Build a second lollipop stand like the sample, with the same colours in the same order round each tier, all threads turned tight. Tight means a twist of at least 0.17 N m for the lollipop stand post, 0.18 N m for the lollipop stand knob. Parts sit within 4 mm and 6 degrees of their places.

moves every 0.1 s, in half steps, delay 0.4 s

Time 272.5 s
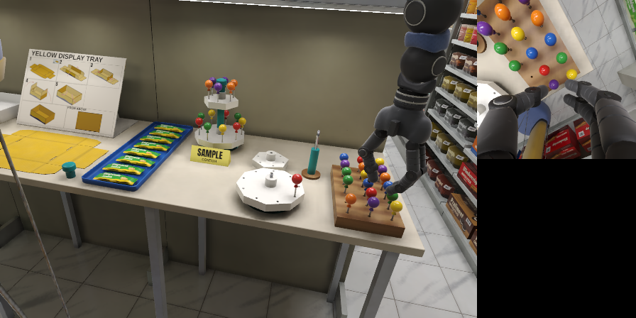C528 R592593401500600499563500422028t500473676i515524678m485524678e549403406

hold
R499498497
hold
R499498497
hold
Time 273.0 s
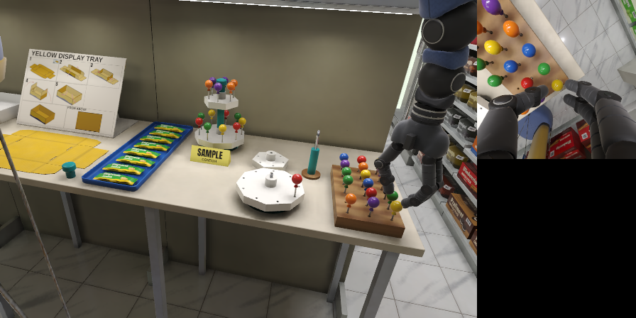C528 R600599398500600500559500419028t500473676i515524678m485524678e554410403

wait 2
R496506499
R496516499
R497522497
R499524497
R498522499
R498518499t500504500i500496500m500495500
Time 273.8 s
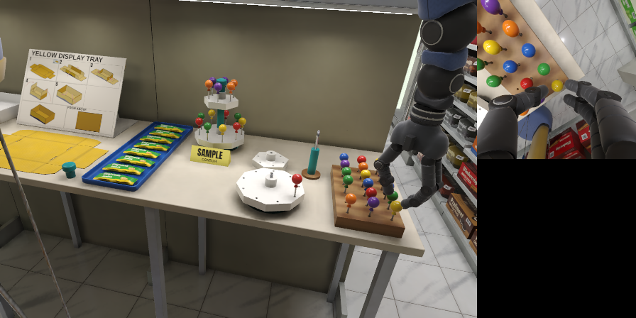C528 R600600398500600500559499419028t500473676i515524678m485524678e554410402

R497510497i500495500m500494500
Rt500505500i500495500m500494500
R498498499t500504500i500495500m500496500
Rt500499500i500499500m500499500
Rt500504498i500496498m500496498
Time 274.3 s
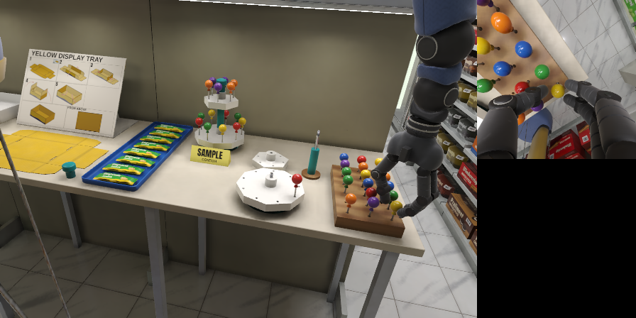C528 R600606398500600500559499419027t500474676i515524678m485523678e556416401

Rt500509496i500493497m500493497
R499494497t500513495i500491496m500491496
R499478497m500492497
R497460497t500509497i500493498m500494498
R497444497t500506498i500494498m500496499
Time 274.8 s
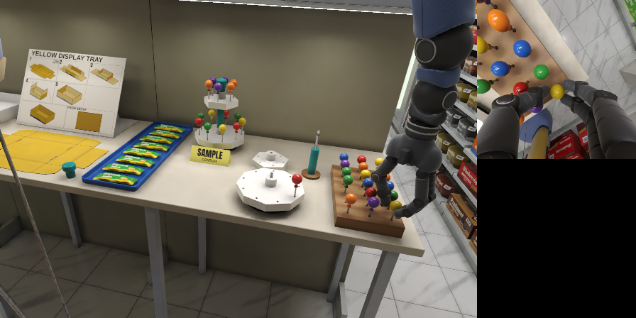C528 R600607398500600500559499419018t500478676i515519678m485518678e557417401

R493436496
R479426487
R459424477
R434436477t500507498m500495498e467446516
R411454482t500509497i500493498m500494498e471460517
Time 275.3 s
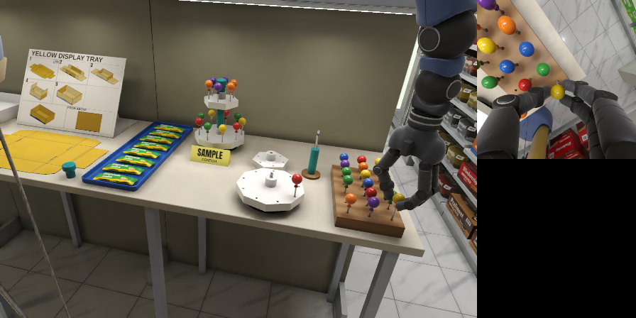C528 R600600398501600500559499419015t500479675i515519677m485516677e554411402

R398476496t500510496i500492497m500493497e478472516
R390492513t500509497i500493498m500494498e484486516
R389504521t500509497i500491497m500493498e488494515
R390504525t500506498i500494498m500495499e489496513
R390506525501500503500e494502513
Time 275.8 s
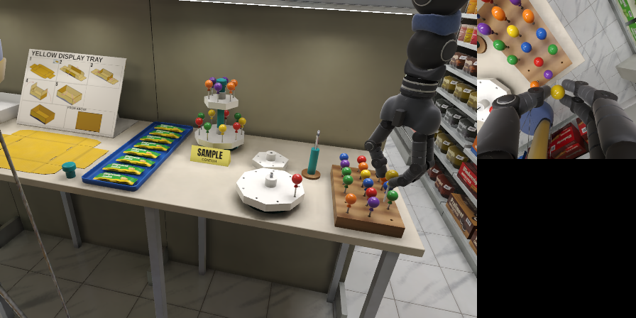C528 R586584394501600500559499419015t500479676i515519678m485516677e545394407

R388508525e497508514
R392508526e499510515
R393510527e499514515
R409516524e506524513
R430524518
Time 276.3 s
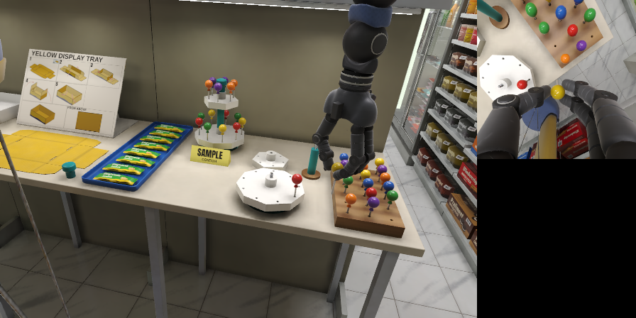C528 R555585401501600500559500419015t500479676i515519678m485516678e539389412

R460528512
R482526504
R494516500
R494508498
hold
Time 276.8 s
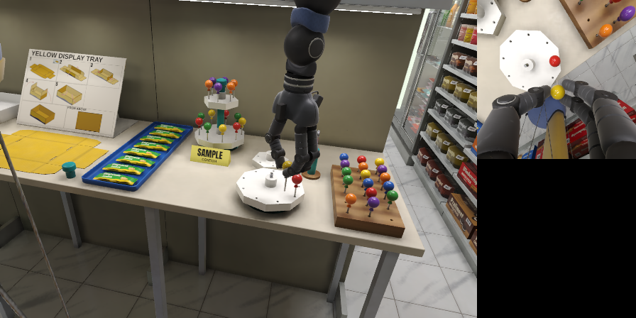C528 R531590407500600500559500419015t500479676i515519678m485516678e541395415

R498498499
hold
R499498497
hold
hold
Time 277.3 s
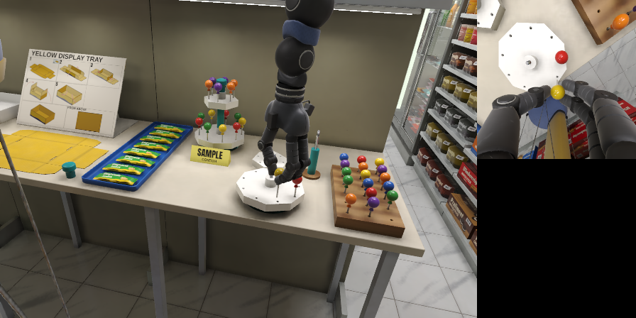C528 R530594408500600500559500419015t500479676i515519678m485516678e542398414

hold
R498500499
R502504501
R504506501
R504506501
R502506501
R499506497
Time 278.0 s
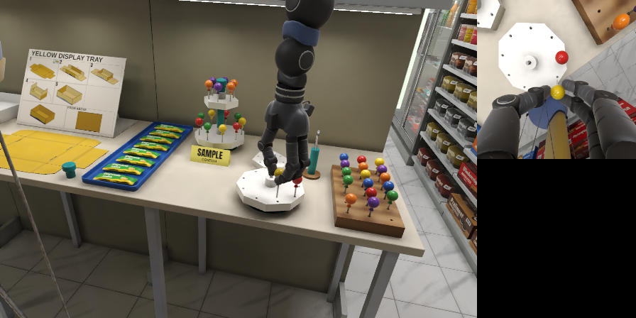C528 R530594408500600500559500419015t500479676i515519678m485516678e543398414

R499508497
R499508497
R499508497
R499508497
R500508500
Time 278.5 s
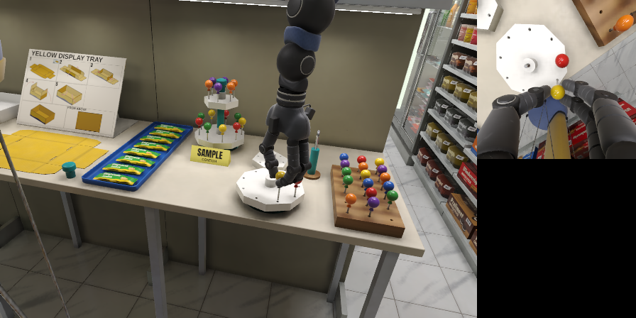C528 R531597409500600500559500419015t500479676i515519678m485516678e544400414

R500508500e505518504
R498508499
R498508499
R499506497
hold
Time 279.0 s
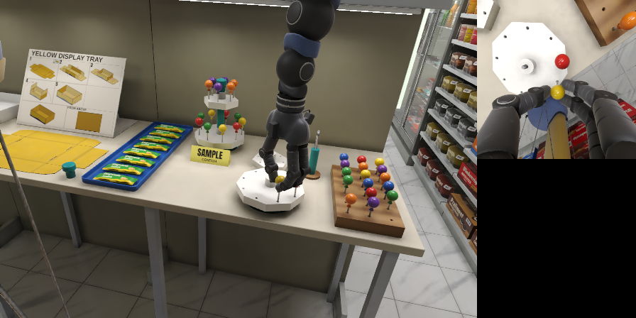C528 R532600409500600500559500419015t500479676i515519678m485516678e546404414

hold
hold
R498496499t500503499i500497499m500498499
Rt500501500i500499500m500499500
Rt500499500i500502500m500502500
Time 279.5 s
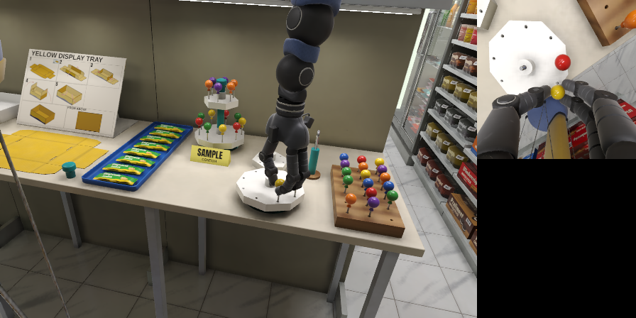C528 R532602409500600500559500419015t500479676i515519678m485516678e547406414

Rt500497500i500503500m500503500
Rt500496500i500504500m500504500
hold
Rt500499500m500505500
Ri500501500
R499496497i500501500m500503500
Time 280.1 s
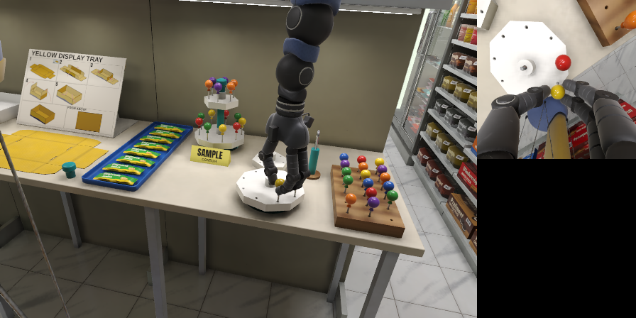C528 R532602409500600500559500419019t500477676i515521678m485518678e547406414

Rt500499500
R499488497
R499472497
R499456497
R501444498
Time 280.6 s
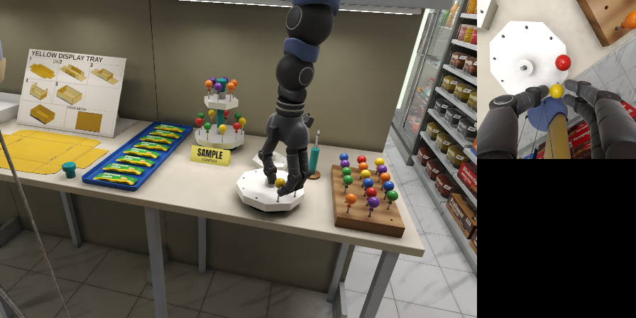C528 R532602409500600500559500419027t500475676i515524678m485524678e547406414

R515444499
R535456497
R562474498e490480499
R587490500e501498496
R602498499e511510491
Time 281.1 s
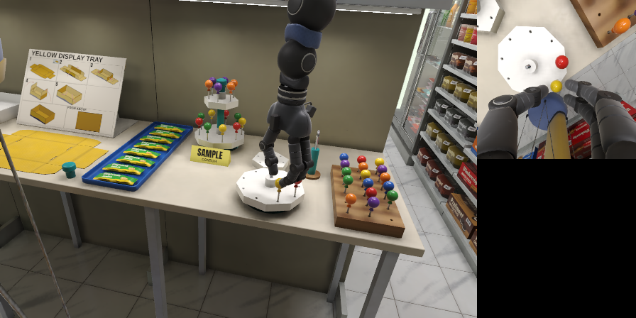C528 R532594409500600500559500419028t500474676i515524678m485524678e542397414

R606500499e517516489
R606502499
R604504498
R604508500
R606512499
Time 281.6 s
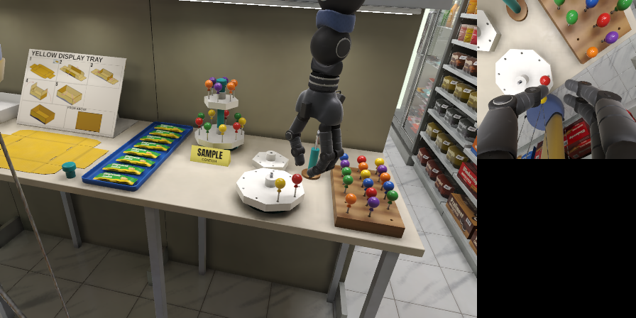C528 R550588409500600500559500419028t500474676i515524678m485524678e540391413

R606512499
R604508498e529550491
R593510500e526550492
R574516500e528550486
R549522498
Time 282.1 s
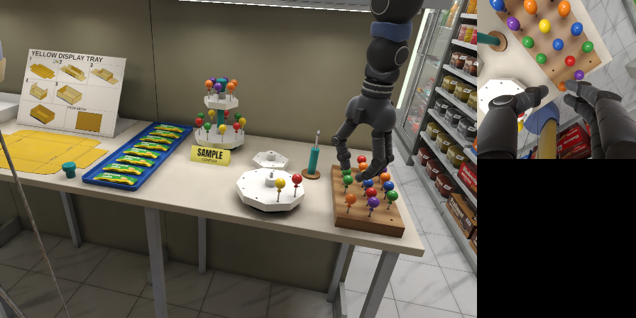C528 R582591410499600500559501419028t500474676i515524678m485524678e547399408

R525526496
R508522496
R499512497
R498502499
R498498499
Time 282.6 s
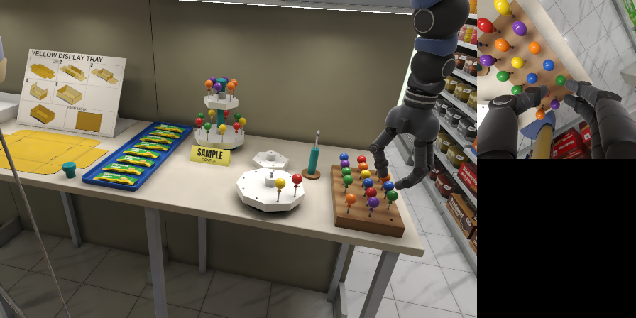C528 R602596410499600500559501419028t500474676i515524678m485524678e552409406

hold
hold
R497506497
R497516497
R499522497
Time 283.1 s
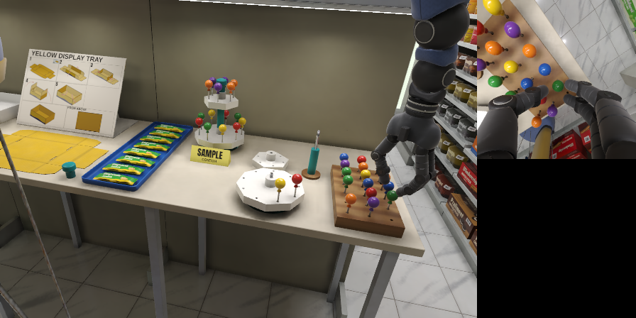C528 R602599410500600500559500419028t500474676i515524678m485524678e553411405

R499524497
R499522497
R499516497t500503500i500496500m500496500
R496508499t500504500i500495500m500495500
R496502499i500495500
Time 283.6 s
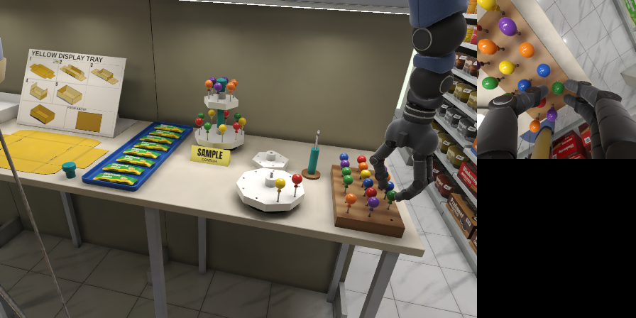C528 R602603410500600500559500419028t500474676i515524678m485524678e554414405

Rt500504500i500495500m500495500
R499498497t500504500
Rt500502499i500498499m500499499
Rt500506498i500495498m500496498
R499494497t500510496i500492497m500492497
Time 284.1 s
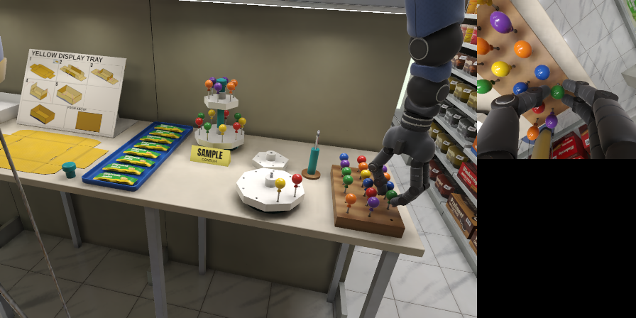C528 R602607410500600500559500419020t500477676i515520678m485520678e556418404

R499480497t500511496i500491497
R498462499t500511496i500490497m500491497
R496446499
R495436496
R482426492500502500500
R464416488500506500500
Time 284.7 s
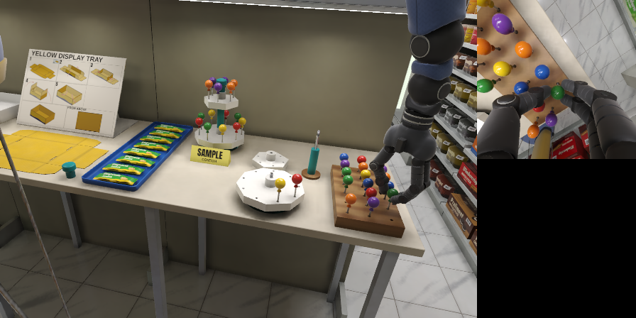C528 R602605410500600500559500419016t500479676i515518678m485518677e555417404

R438420489499512502500
R418434493499516502500
R404454503499518502500e468452512
R397468509499520502500
R393478516497522501500
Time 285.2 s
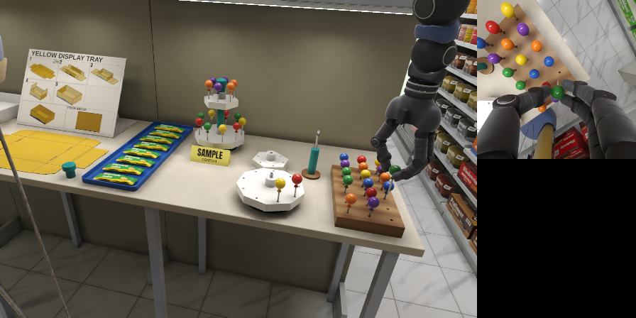C528 R597586408501600500556500417015t500479676i515517678m485518677e548401407

R392482518499524502500
R391480515499524502500
R392478512500524500500e478478507
R391484515500524500500e481484512
R390492517499522502500e490496511
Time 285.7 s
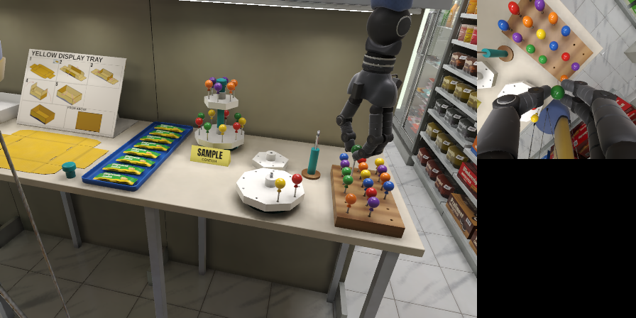C528 R571577411501600500540500408015t500479676i515517678m485518677e538385409

R393506516499522502500e500510513
R395520510499522502500e509526516
R402538496499520502500e525548515
R411550482501516503500e538566513
R429560473502512501500
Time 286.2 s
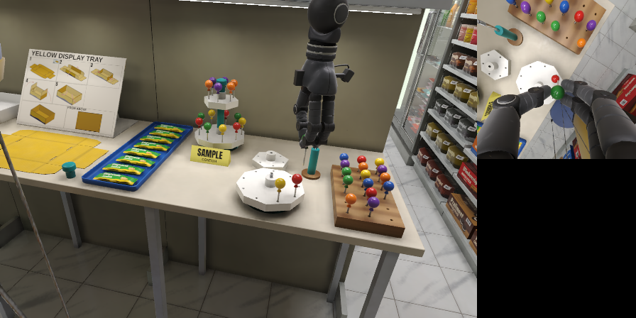C528 R543574416501600500519500402015t500479676i515517678m485518677e532377411

R446562473500510500500
R469550481
R484532490
R493516496
R496506499
